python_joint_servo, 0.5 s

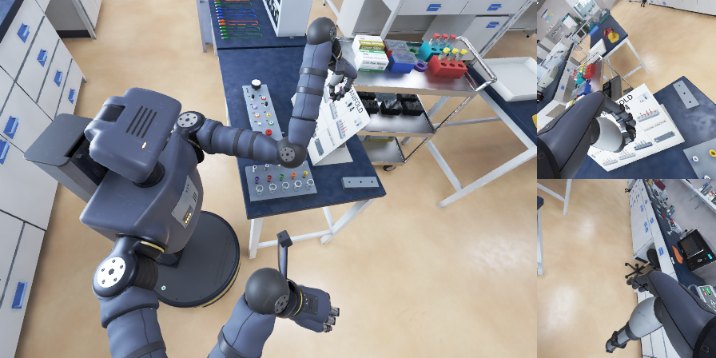R joints 105 53 -70 119 79 -97 62, 484 -201 1034, 0 0 -100, 100 0 0, 96, tips 15 -12 123, 21 106 124, 4 106 125, -13 107 122, -28 104 102. L joints 98 -11 42 93 -67 -115 -43, 505 411 1143, 1 0 -100, -90 -43 -1, 4, tips 16 -36 124, 24 -54 126, 6 -56 125, -10 -43 56, -22 -42 51. Torso joints 543. Base. Camera 349 -263 1663, -1 51 -86, 98 17 9
right.servo_j([1.826, 0.932, -1.228, 2.071, 1.380, -1.701, 1.088])
right.gripper.move(0.096)
right.move_thumb(0.015, -0.012, 0.123)
right.move_index(0.021, 0.106, 0.124)
right.move_middle(0.004, 0.106, 0.125)
right.move_ring(-0.013, 0.107, 0.122)
right.move_little(-0.028, 0.104, 0.102)
left.servo_j([1.708, -0.192, 0.734, 1.625, -1.167, -2.014, -0.743])
left.gripper.move(0.004)
left.move_thumb(0.016, -0.036, 0.124)
left.move_index(0.024, -0.054, 0.126)
left.move_middle(0.006, -0.056, 0.125)
left.move_ring(-0.010, -0.043, 0.056)
left.move_little(-0.022, -0.042, 0.051)
torso.move(0.543)
base.move(0.000, 0.000, 0.000)

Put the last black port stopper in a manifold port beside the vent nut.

right.servo_j([1.826, 0.931, -1.228, 2.070, 1.380, -1.702, 1.088])
left.servo_j([2.055, -0.176, 1.152, 1.853, -1.520, -2.015, -1.683])
left.gripper.move(0.000)
left.move_thumb(0.017, -0.048, 0.120)
left.move_index(0.023, -0.046, 0.124)
left.move_middle(0.006, -0.051, 0.123)
left.move_ring(-0.010, -0.042, 0.056)
left.move_little(-0.021, -0.042, 0.051)
